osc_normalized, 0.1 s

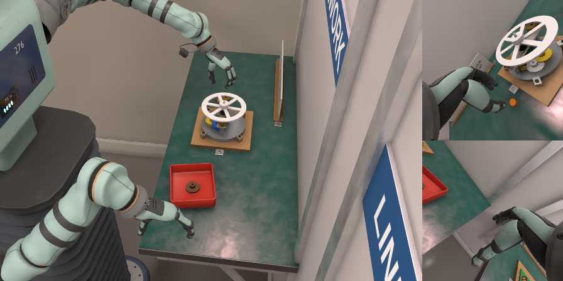R 408 -114 163, 0 0 -100, 96 26 0, 81, tips 13 -10 103, 18 89 104, 3 90 105. L 389 513 88, 0 0 -100, -99 16 0, 35, tips 13 -15 105, 20 -63 105, 6 -63 106. Base. Camera 614 -592 928, -16 70 -70, 97 23 1

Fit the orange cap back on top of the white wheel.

[0.000, 0.000, 0.000, 0.000, 0.000, 0.000, -1.00, 0.000, 0.000, 0.000, 0.000, 0.000, 0.000, 0.000, 0.000, 0.000, -0.002, 0.004, -0.075, 0.000, 0.000, 0.000, 0.13, 0.000, 0.000, 0.000, 0.000, 0.000, 0.000, 0.000, 0.000, 0.000, 0.000, 0.000, 0.000]
